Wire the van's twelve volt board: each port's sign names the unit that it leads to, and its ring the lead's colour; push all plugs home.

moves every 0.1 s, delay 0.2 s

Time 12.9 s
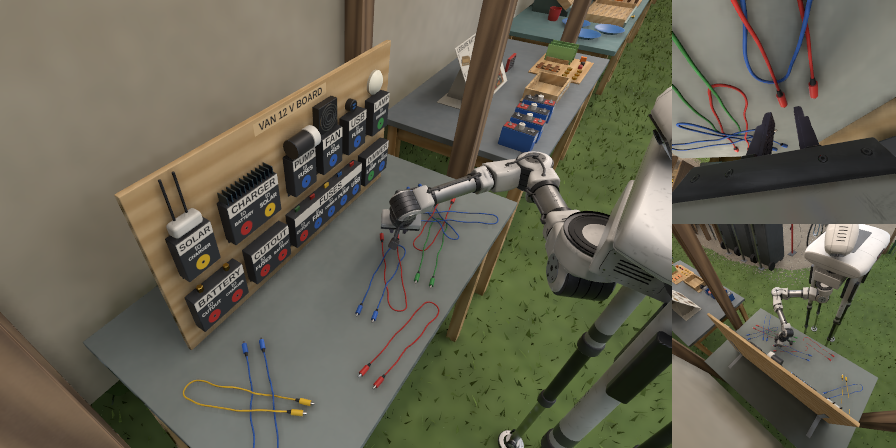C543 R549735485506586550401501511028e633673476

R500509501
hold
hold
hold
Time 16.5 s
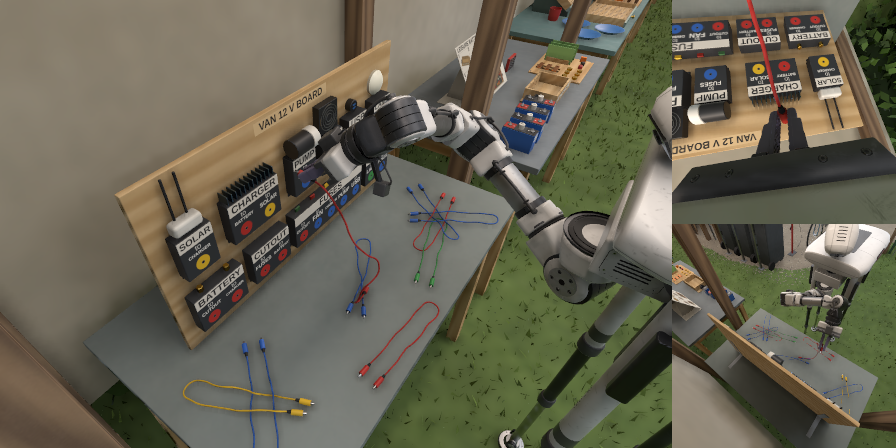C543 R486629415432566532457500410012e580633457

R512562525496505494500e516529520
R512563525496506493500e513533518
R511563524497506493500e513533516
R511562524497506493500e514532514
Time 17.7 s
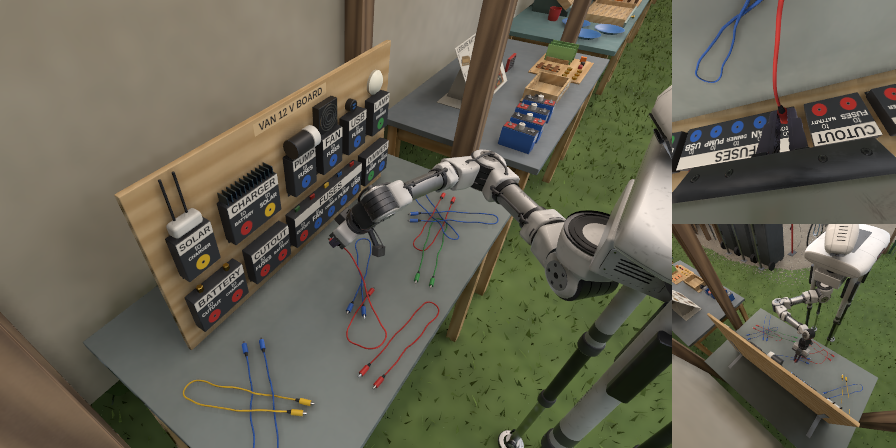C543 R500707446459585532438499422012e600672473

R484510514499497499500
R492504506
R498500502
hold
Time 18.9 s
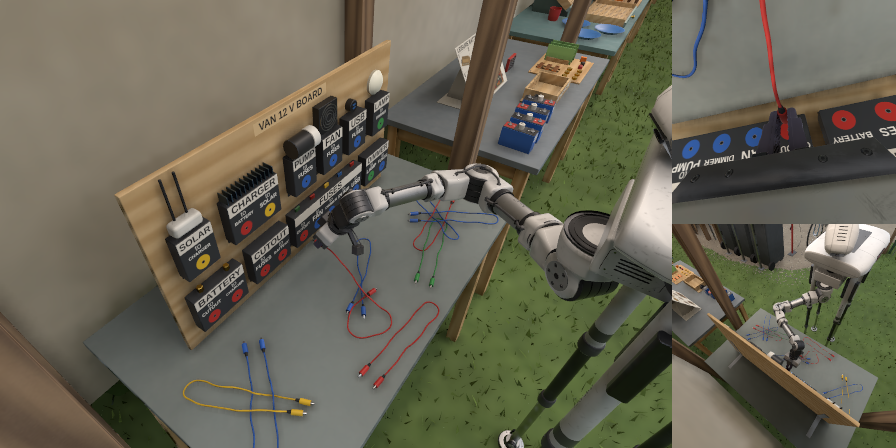C543 R487717459458585531440499420012e596677471

R492500505
R493499505
R494499504
R494500504
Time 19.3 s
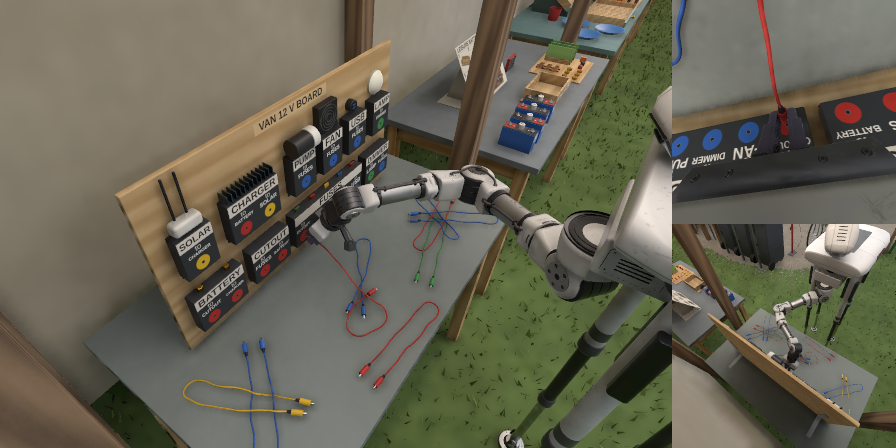C543 R483717462458585532440499420012e593677470

R494501504
R493501505
R491500506
R491500506
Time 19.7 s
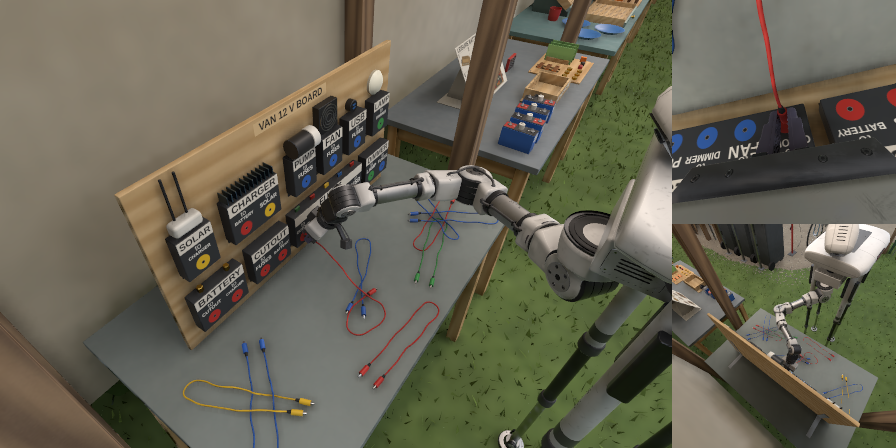C543 R481717463458585531440500420012e591677470

R493500505501499502500
hold
hold
R497500502501500501500
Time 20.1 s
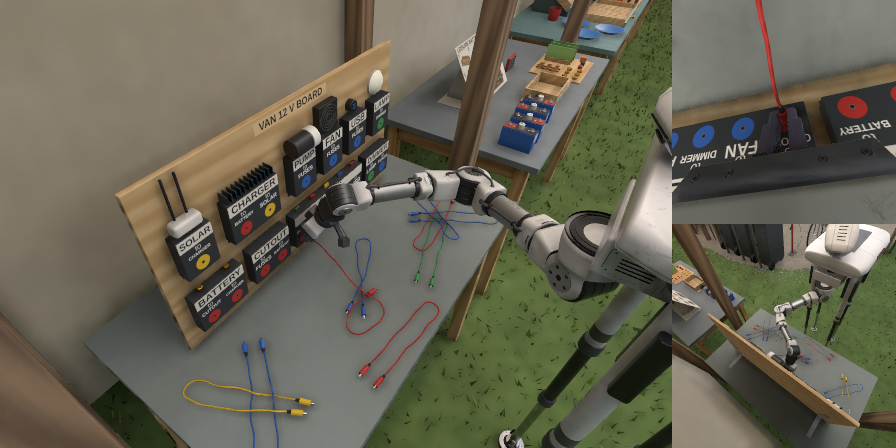C543 R480717464458586531440500420012e591677469

R499500500500500500517e501496501
hold
R499500500
hold
hold
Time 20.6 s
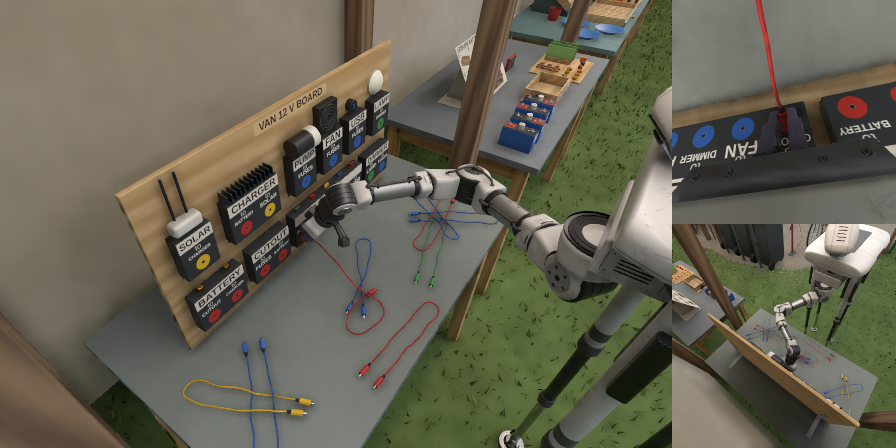C543 R480717464459586531440500420017e590676470

hold
R502498499
R509488494500501500500
R518478487500503500500
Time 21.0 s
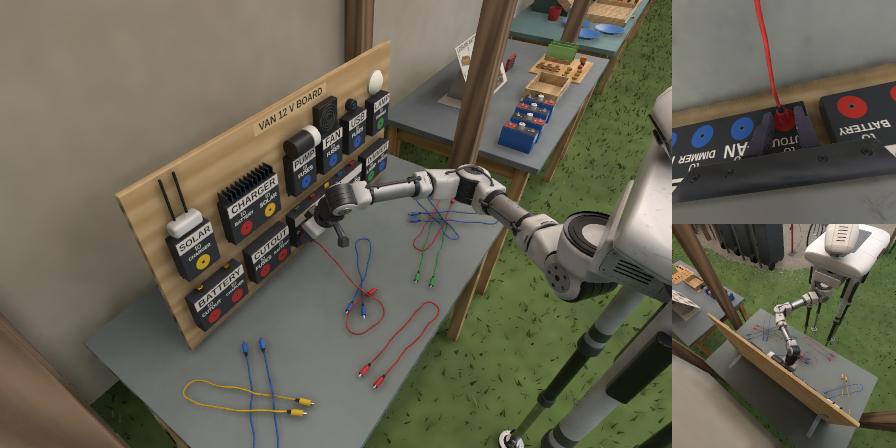C543 R480717464458586531440500420029e591676470

R530476478500509500500
R539482472500517500500e506488503
R535488475500524500500
R526493482500528499500e484490494
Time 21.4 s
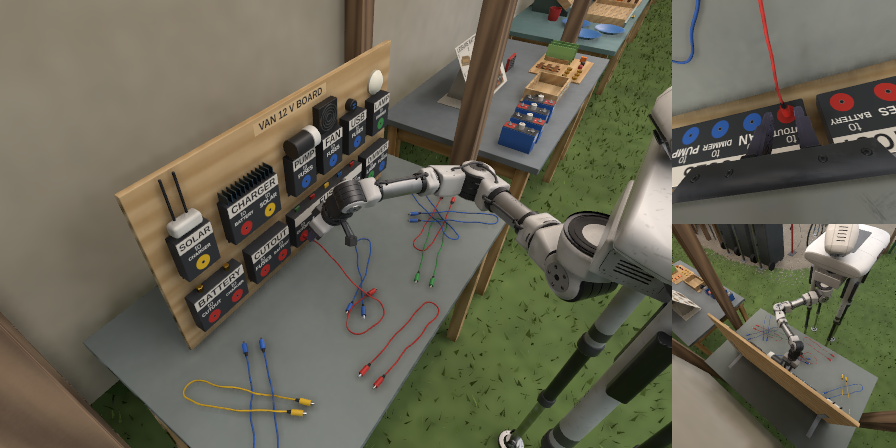C543 R489709457461585534433499426029e594672471

R517496487500529499500
R512496490500530499500e479463490
R509496492500530500500e480444487
R508493494500530500500e481447484
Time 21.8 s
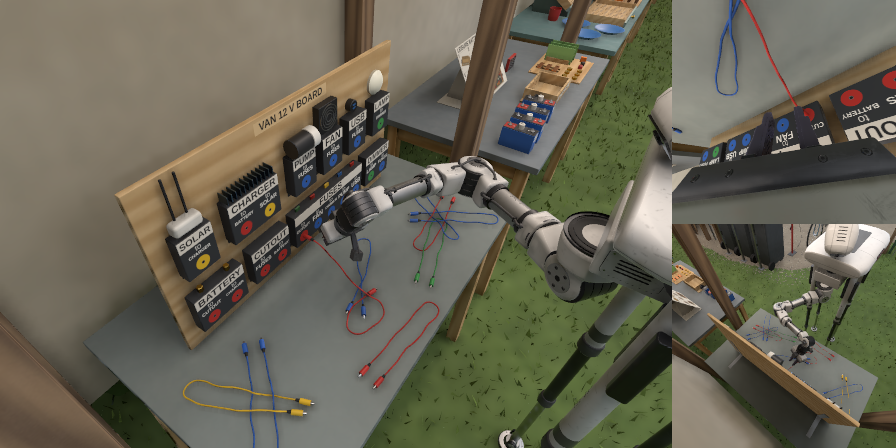C543 R499706449478586547409500458029e587664468

R506495494499530500500e481458481
R505495495499530500500e481463479
R505495494499530500500e482479482
R504494493499530500500e483487484
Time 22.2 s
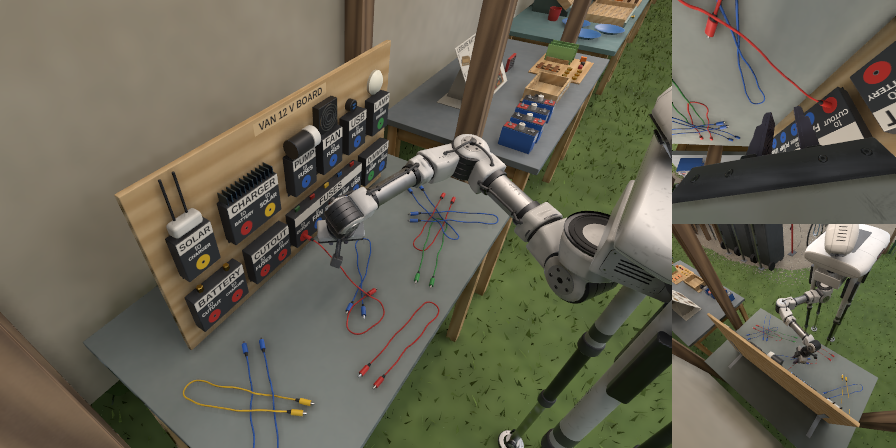C543 R503704446501586551400500502029e578644461

R504495494500530500500e484488484
R504495494500529500500e486491486
R504498493500528501500e487493487
R503502494500527501500e489496489
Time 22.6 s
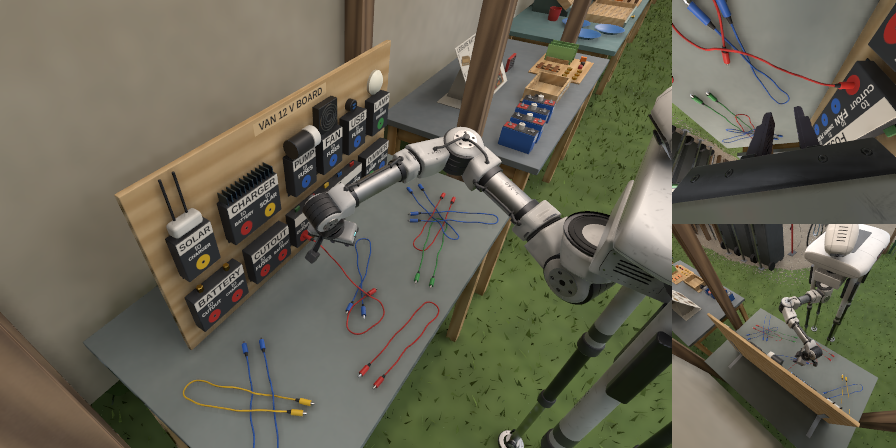C543 R504702444523586545411500545029e571640454

R502509495500523500500e491503493
R501515497499517500500e493504496
R501512498500510500500e496499496
R500506500e498495496
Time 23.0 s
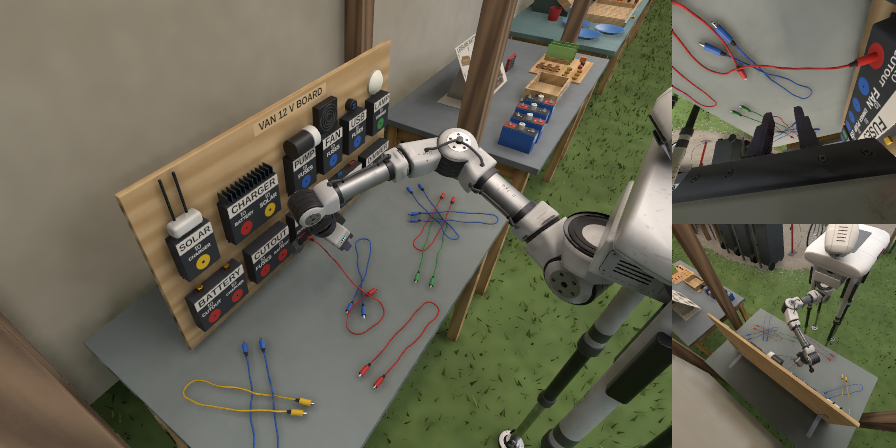C543 R506704441537586534433500574029e567639451

R500502500500501500500
hold
hold
B496500500
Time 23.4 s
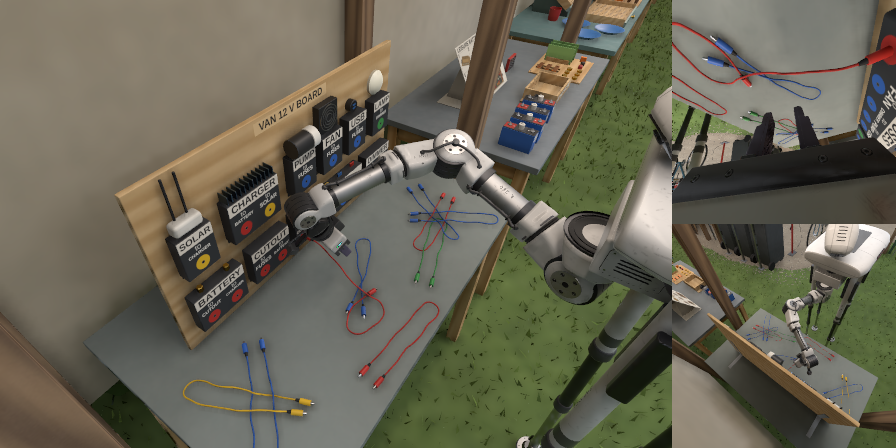C543 R506706441540586531438500579029e567638450

B483499500
B467499500
B457499500
R502497498 B456499499
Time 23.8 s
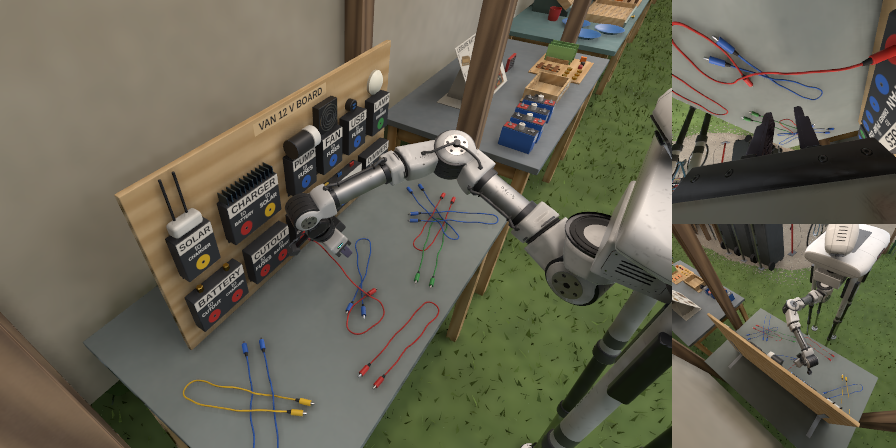C543 R509707439540586531438500579029e572638446

B466500499
B483500500
hold
hold
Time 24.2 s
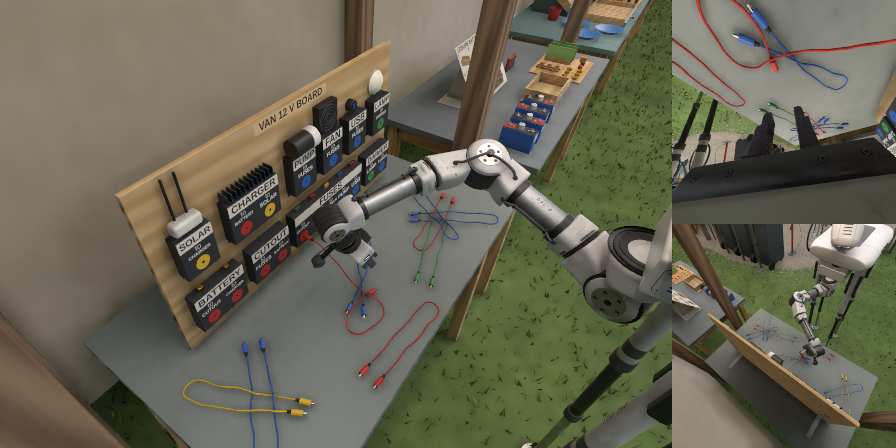C543 R523706429539587531438499579029e584638437

hold
hold
hold
hold
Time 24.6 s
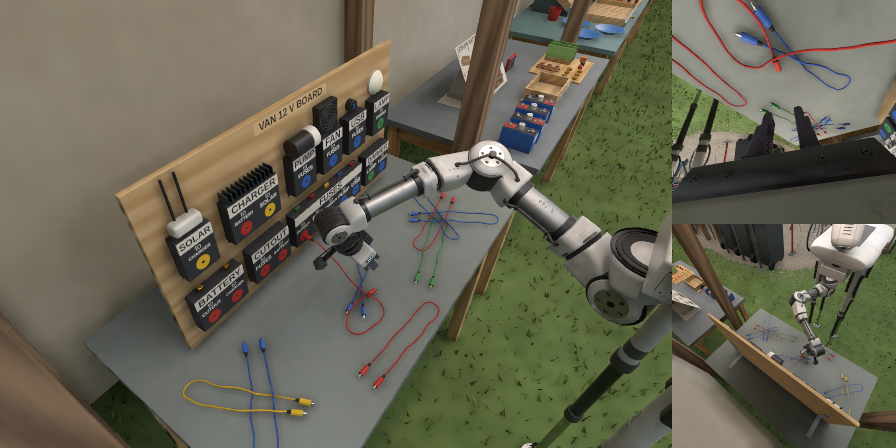C543 R522706429539586531438500579029e584638438

R500511500
R500523500
R499533500
R499536501
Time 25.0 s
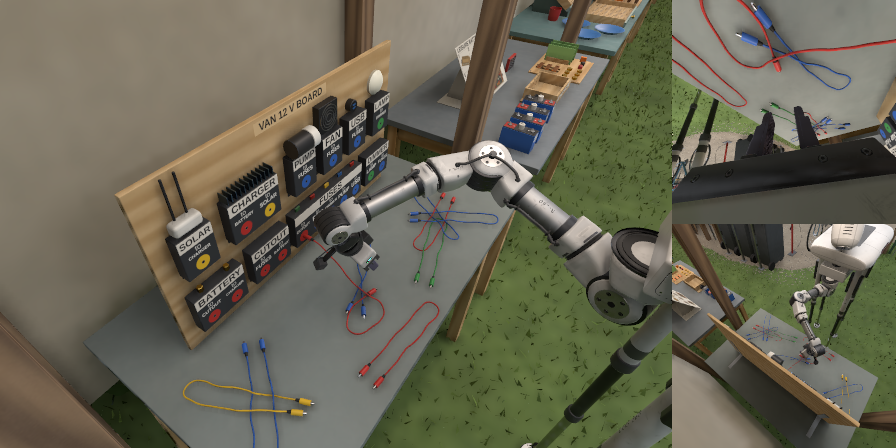C543 R523709429539586531438500579029e583641438

R499533500e496515501
R500525500e497510500
R500515500
R500507500
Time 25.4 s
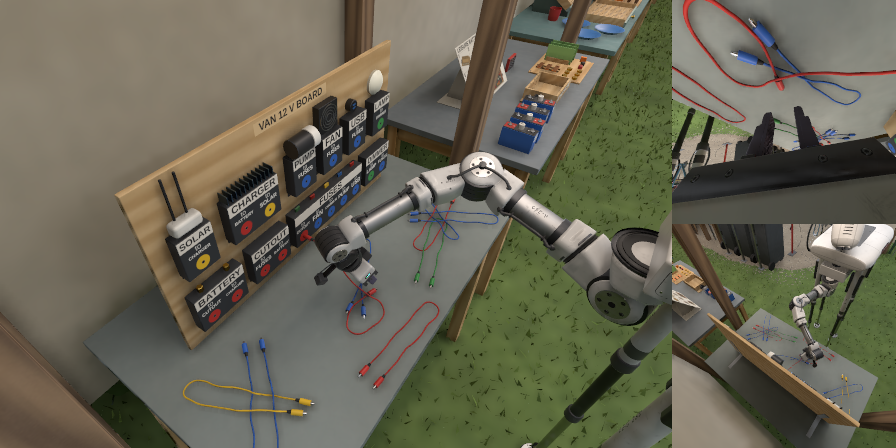C543 R522723429540586531438500579029e581648439

hold
hold
R500500500
hold
hold
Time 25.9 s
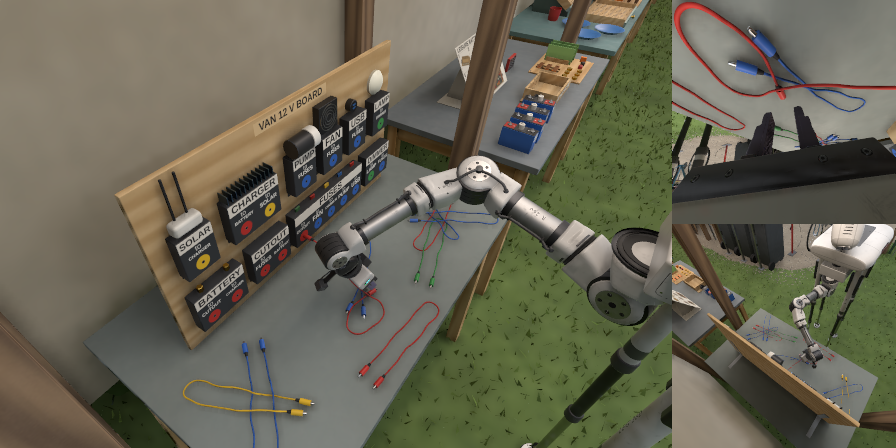C543 R522726429539586531438500579029e581649439

R501505501497498503500
R503511502495497506500
R505514504494497507500
R505515503493497507500
R504517503494497506500
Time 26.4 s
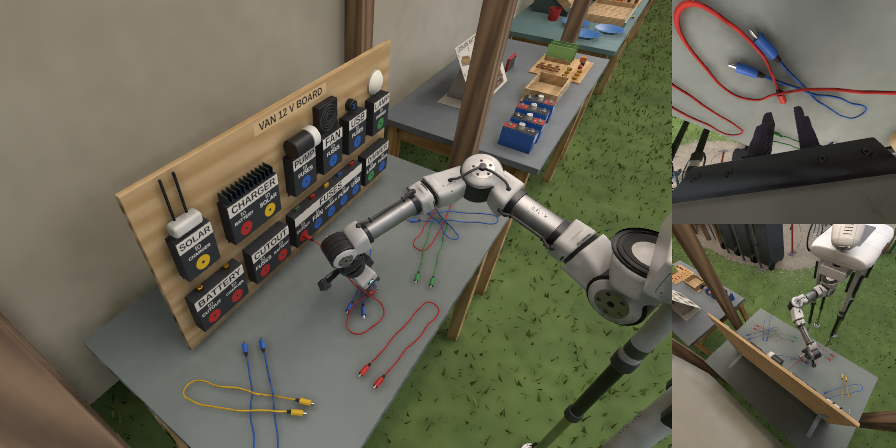C543 R523730430532591527436500577029e585650443

R504519502496497504500e510507509
R503518502498499502500e505507505
R502514502499500501500e501505502
R501508501e500504501
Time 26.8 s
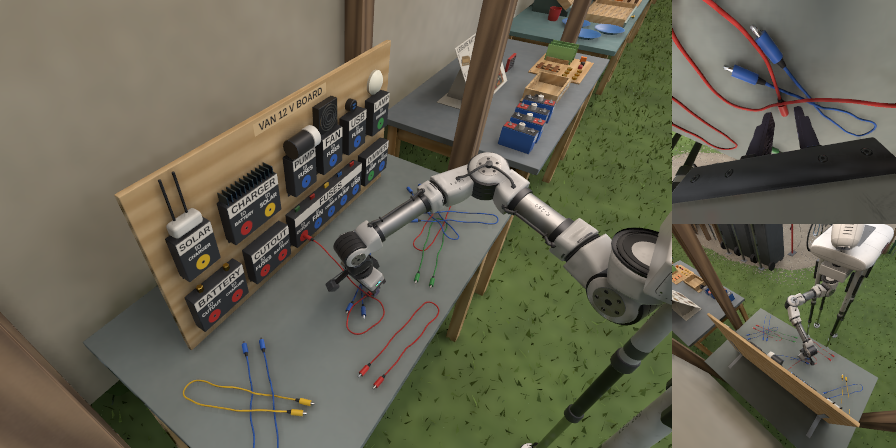C543 R525738431525594523433500574029e590653447

R500503500
hold
R500500500500500500471
hold
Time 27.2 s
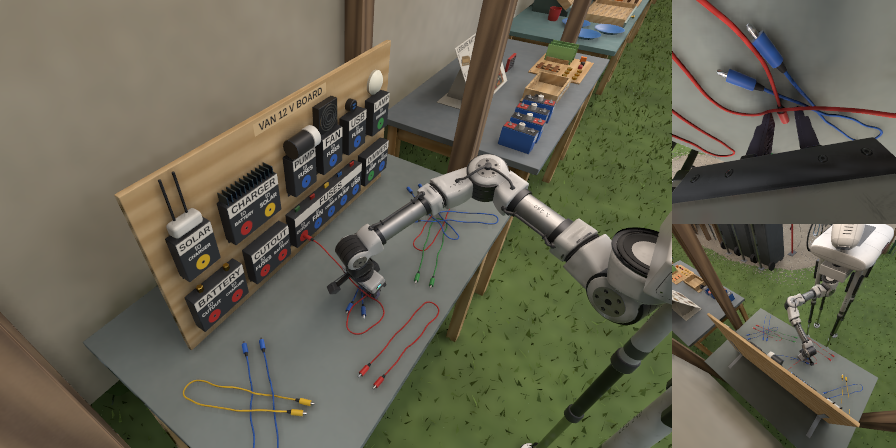C543 R525740431525594522433500574029e590654448

hold
hold
hold
hold
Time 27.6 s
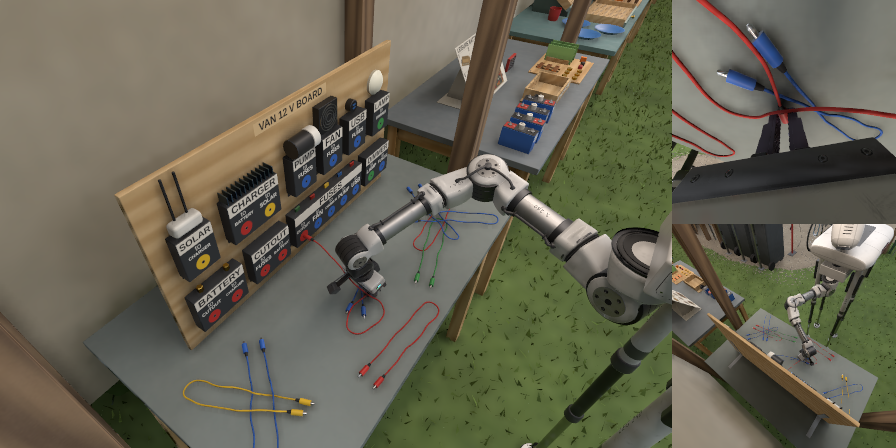C543 R525740431525594522433500574012e590654448

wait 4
R499487500500498500500
R498475500501495500500
R492470498501487499500
R484472495501480498500e492483490
R477480492502475498500e486487486
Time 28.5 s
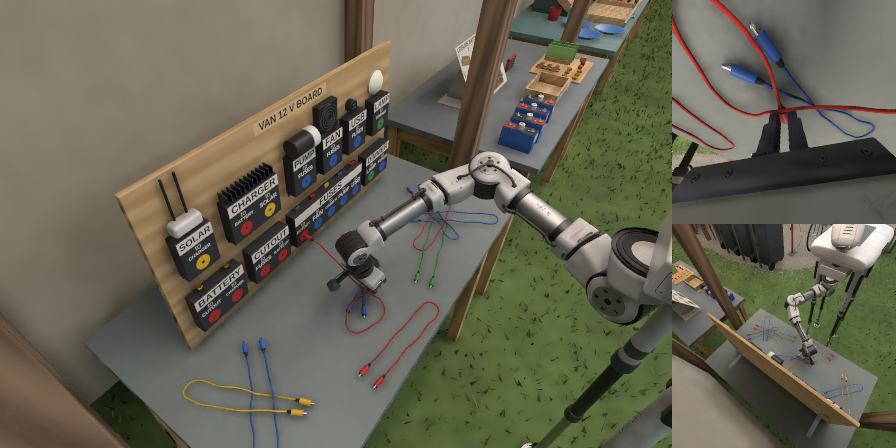C543 R524733431524594524429500570012e591650447

R473487491503473499500e485492486
R472492491503473499500e486496487
R472492492503473499500e488496488
R472492491503472500500e491496490
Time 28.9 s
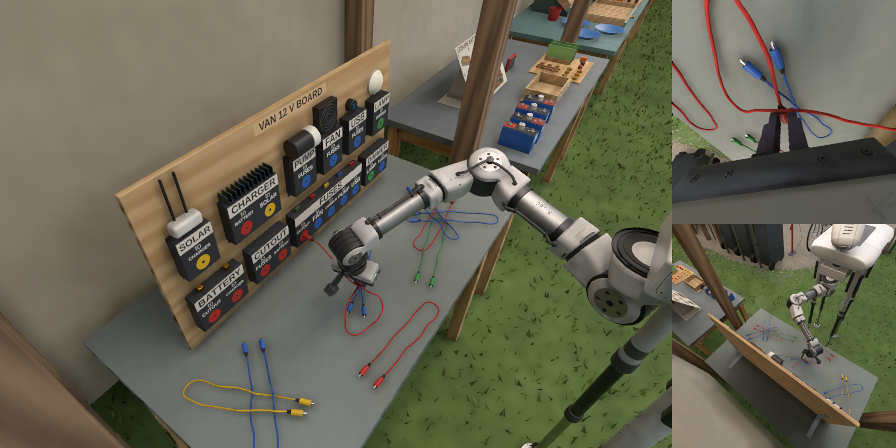C543 R514725428515593534408500539012e584646441

R471491491503472500500e492496491
R471491490502472500500e493496492
R471492489502472501500e495497494
R472492489503472501500e496498495
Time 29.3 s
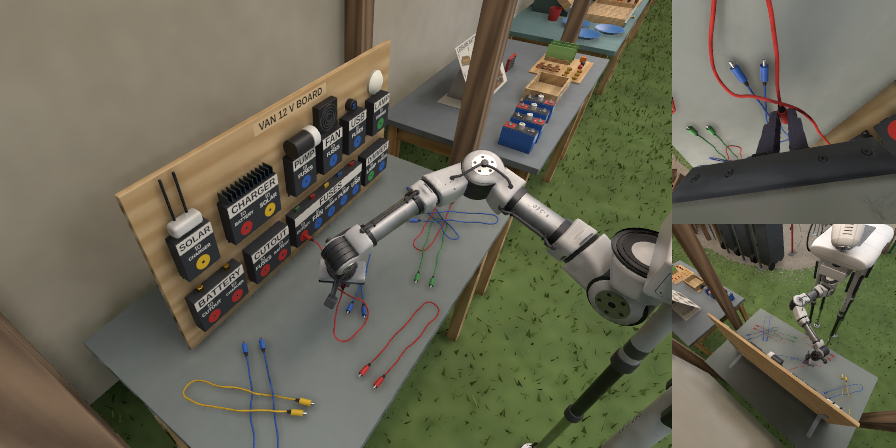C543 R502721424500591542400500499012e580644437

R472492489503472501500e497498496
R471491488502472501500e498498497
R470492489502472502500e498500498
R468494493502473502500e498503499
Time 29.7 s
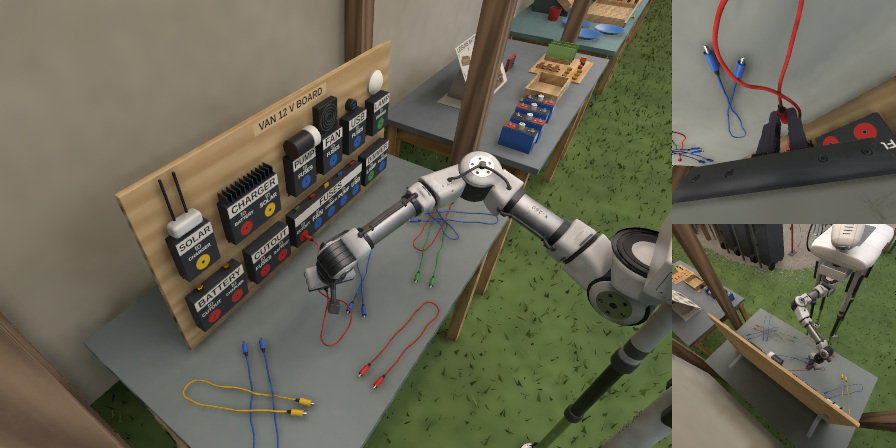C543 R490718420481589541409500458012e578644435

R466497499502475502500e497507499
R467501506501480502500e496510499
R471504511501485502500
R481503510500491501500
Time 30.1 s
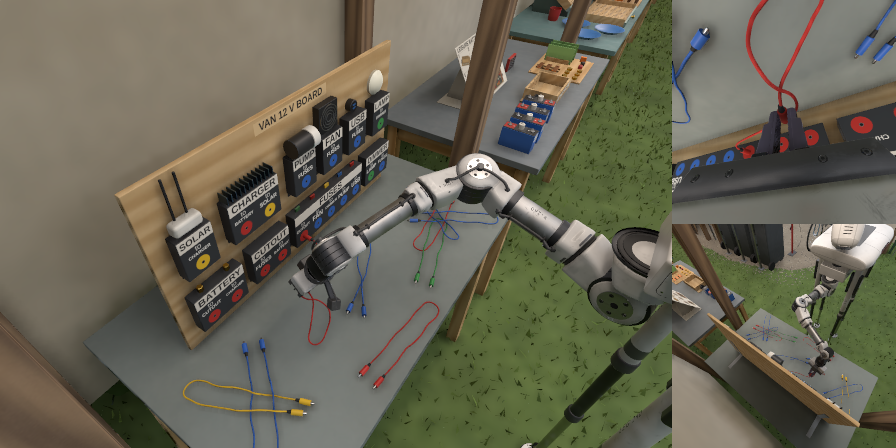C543 R476716418465587534431500427012e577646434

R491502505
R497500502500499500500
hold
hold
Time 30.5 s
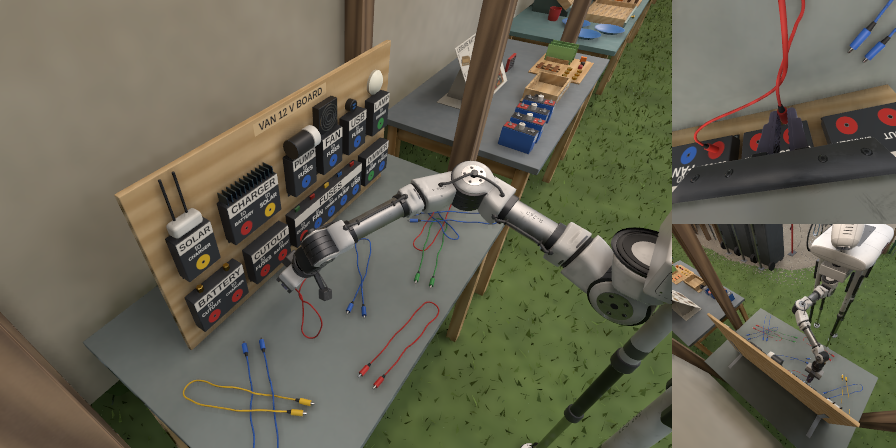C543 R469717422460587529440499420012e576649434

R493500505
R486501510
R483501512
R483500512
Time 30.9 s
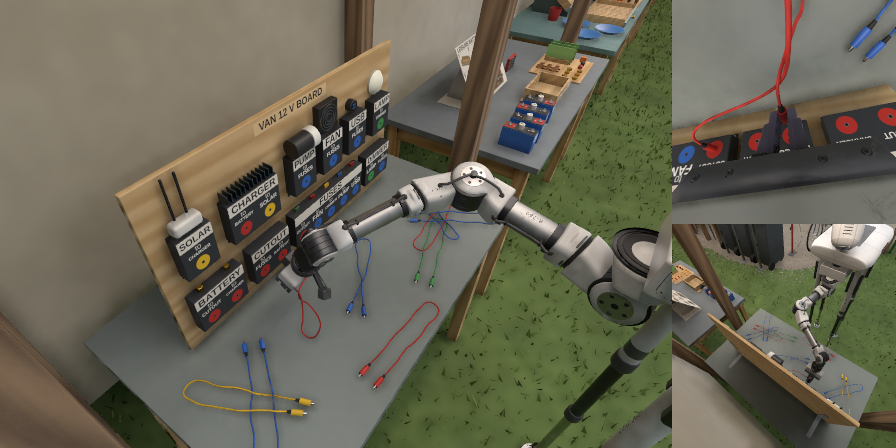C543 R467717423460587529440500420012e574651433

R486499509
R490500507
R492500506e496500494
R493500505
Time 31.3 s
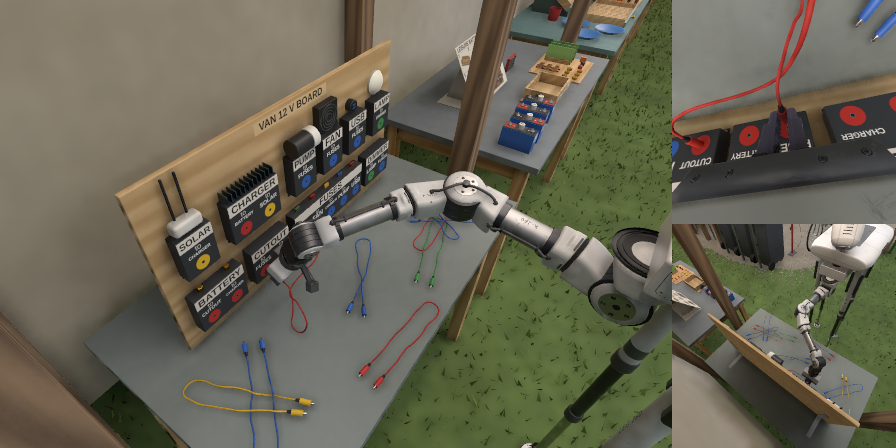C543 R460717428460587529440500420012e571654429

R493500504
R494500504
R494500505
R493500505
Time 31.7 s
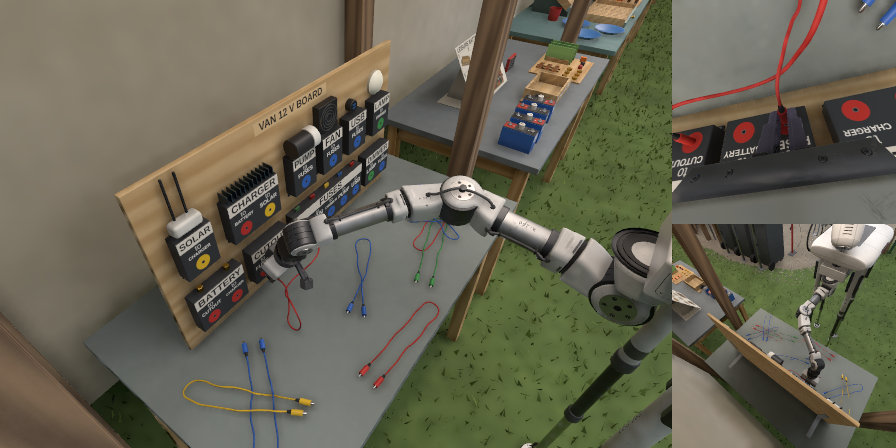C543 R457717430460587530440500420012e569655427

R490501506
R490501506
R492501505
hold
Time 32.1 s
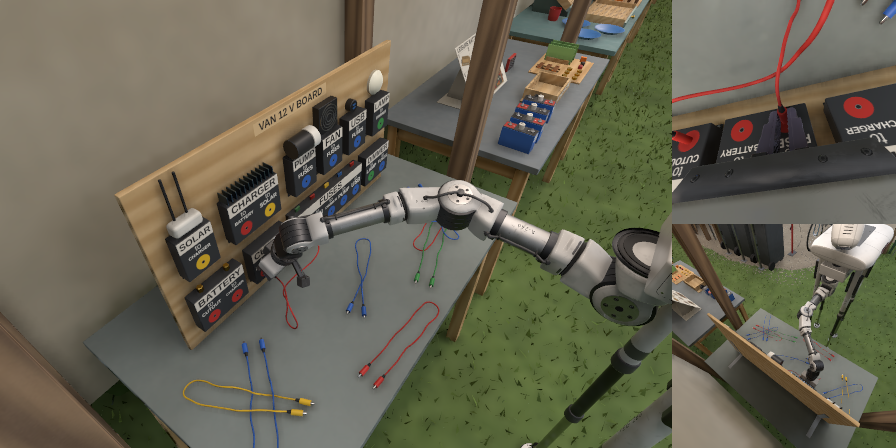C543 R456717431462588529439500420012e567657425

hold
R497501502
R500500501500500501517
R501500501500500500500
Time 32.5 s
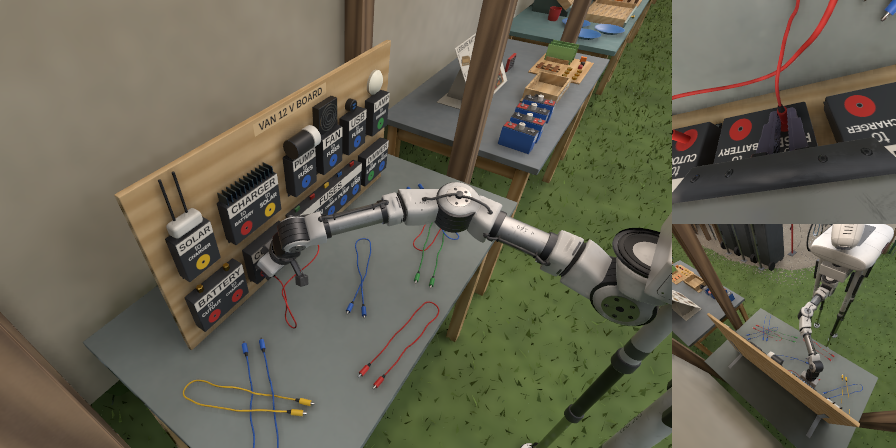C543 R456717432462588529440500420012e567657425

hold
hold
R500500500
hold
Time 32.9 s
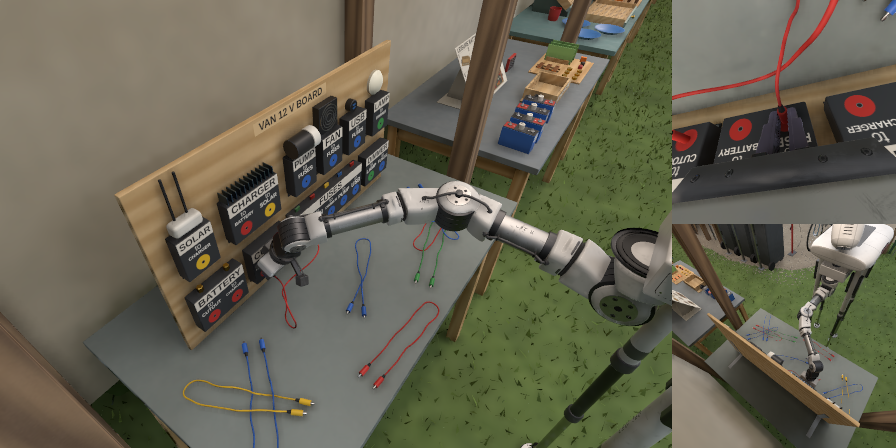C543 R456717432462588529440500420025e567656426

R501498499
R509488495
R520478492
R538479494500498500500e531472530
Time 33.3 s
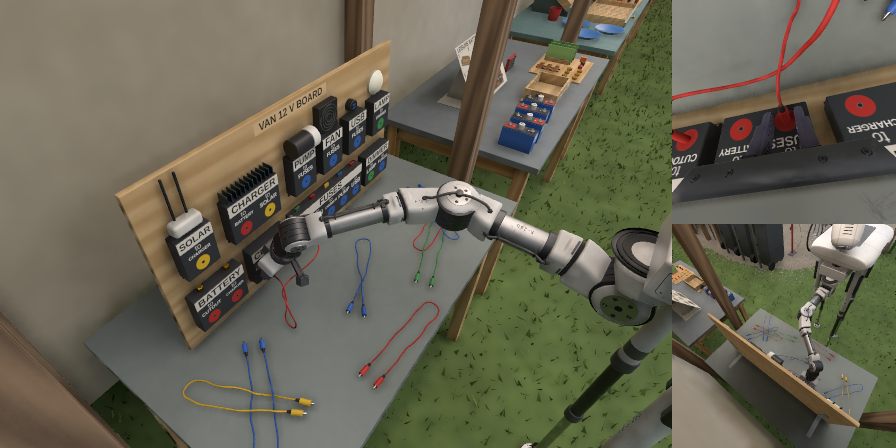C543 R456717431462588529440500420029e569655427

R553487501500495500500e544471540
R560497513500493500500e553479544
R560503522500493499500e557486541
R558507531500492499500e558491536
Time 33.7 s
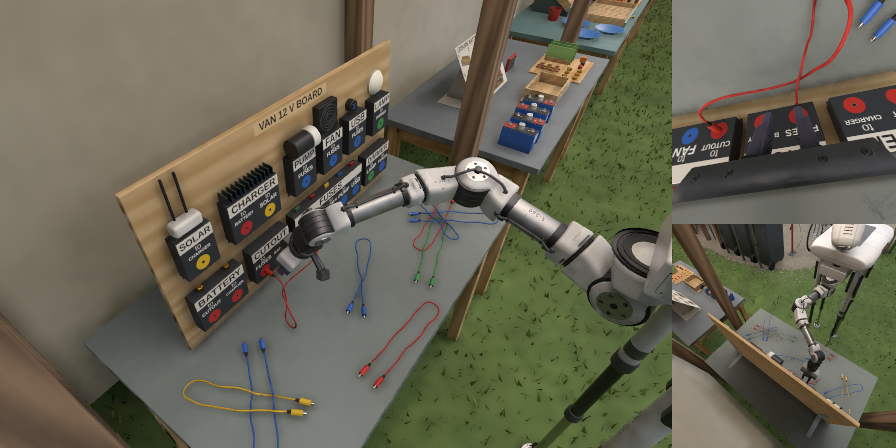C543 R474709430460587528443500418029e586644442

R554506537500491499500e560494532
R552506541499491500500e561499528
R550506543499491500500e561502523
R548507544500491499500e560505518
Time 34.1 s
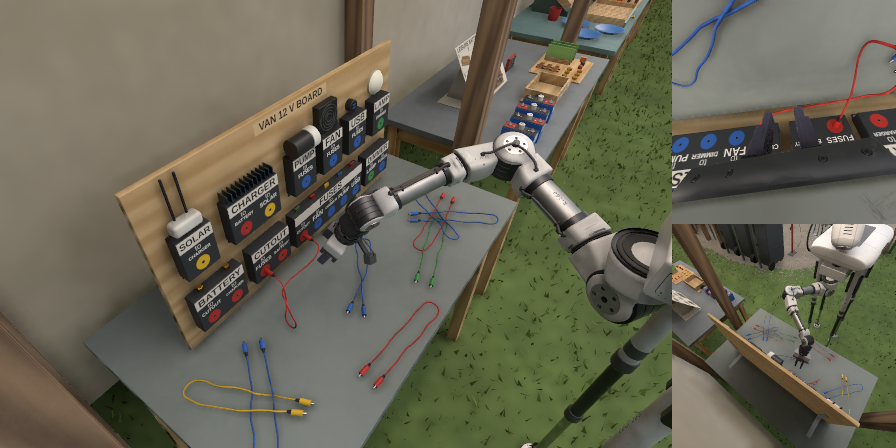C543 R498711443457587523454501411029e612641455

R547506544500490499500e558507513
R546506545500490500500e557509509
R546506547500491500500e554512506
R545506547500491500500e551515503
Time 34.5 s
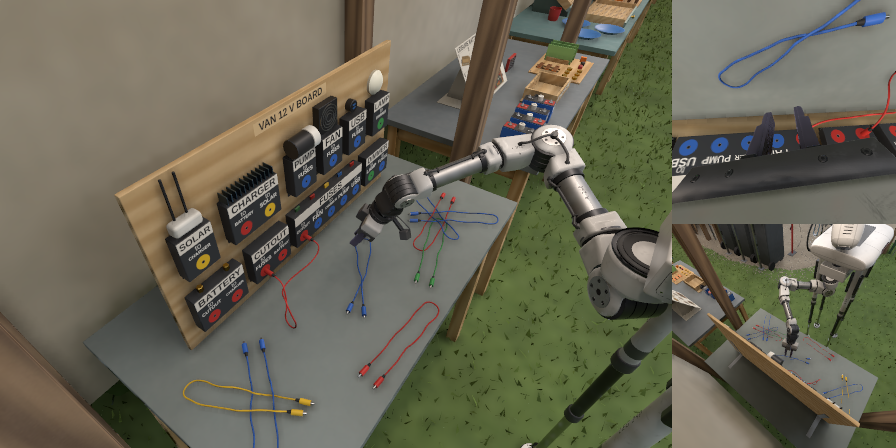C543 R519714462454587517467500406029e637644461

R545506547500491500500e546518501
R545506546500491500500e542521499
R545505546500490500500e538521497
R545506547500490500500e532522496
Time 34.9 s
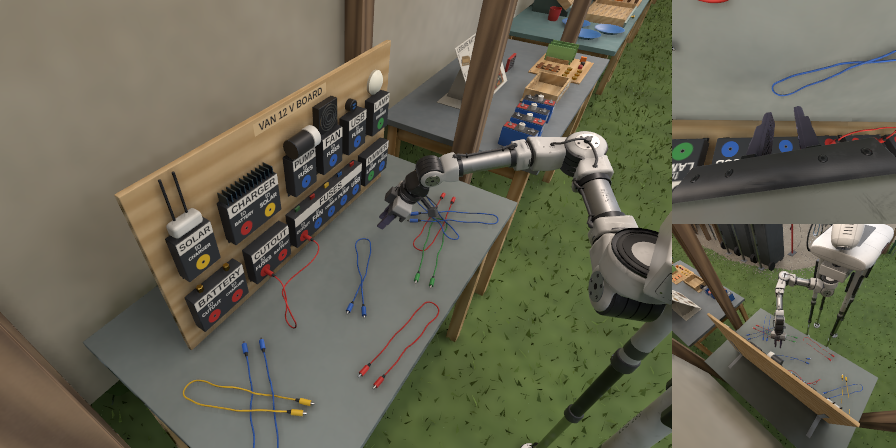C543 R539716482452587510480500402029e658652461

R545506547500491500500e528522495
R544507546500490500500e520522496
R541509543500489500500e513521497
R530515531500488500500
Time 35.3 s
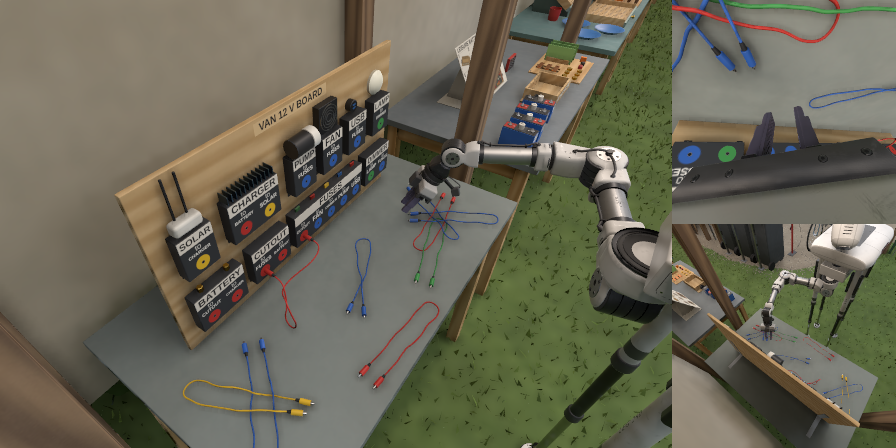C543 R559719501450587503493500400029e670661459

R519520518500488500500
R508515508501492500500
R503507503501496500500
R501502501
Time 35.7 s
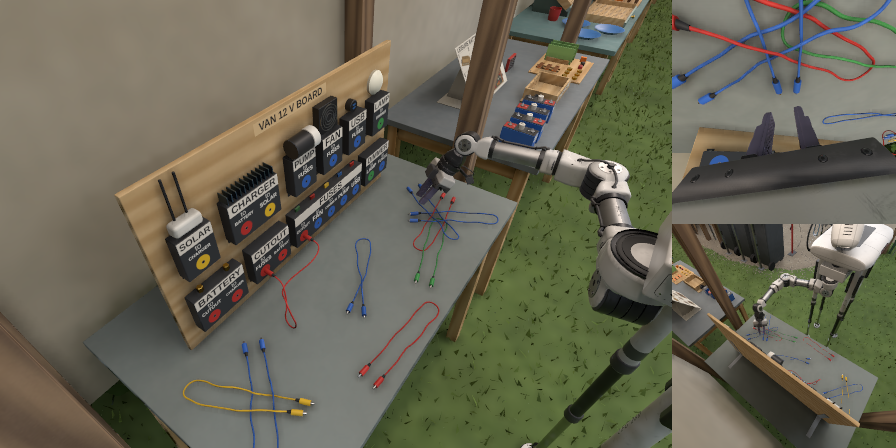C543 R571725513450586495510500401029e670670459

hold
hold
hold
R495510500500502500500
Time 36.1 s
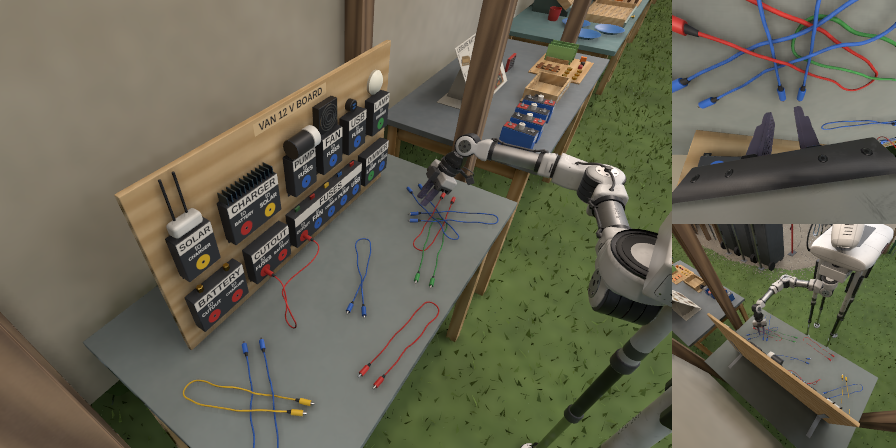C543 R572726513450586494512500401029e670670459

R491521500500505500500e495508501
R491526499499505500500e493509502
R493524499500503500500e495508501
R495519500500502500500
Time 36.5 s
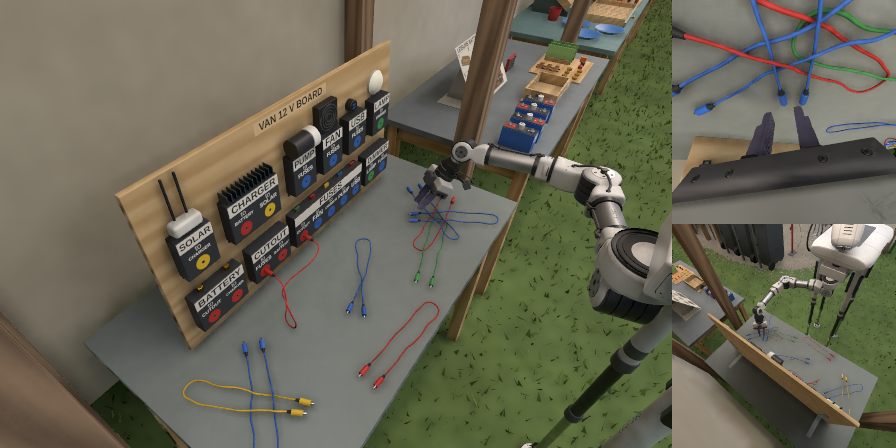C543 R569733513450587496507500400029e668673460

R497515500500501500471
R499508500
R500503500
hold
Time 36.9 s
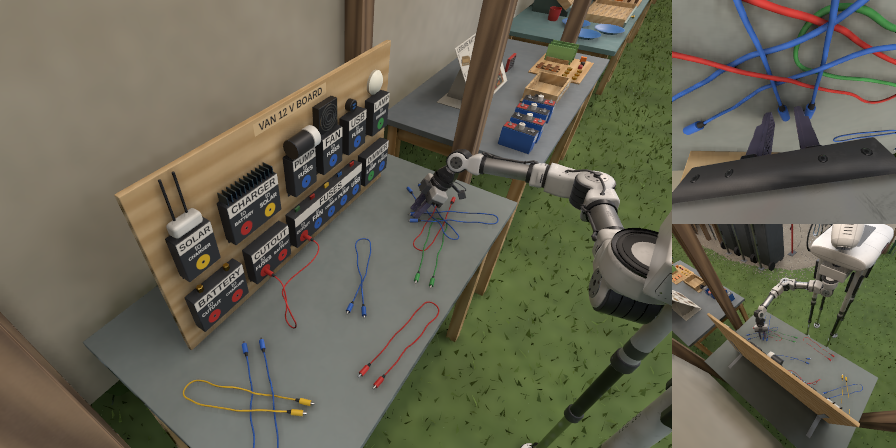C543 R567740513450586497506500400022e667676460

hold
hold
hold
Re501513498
Re500528496
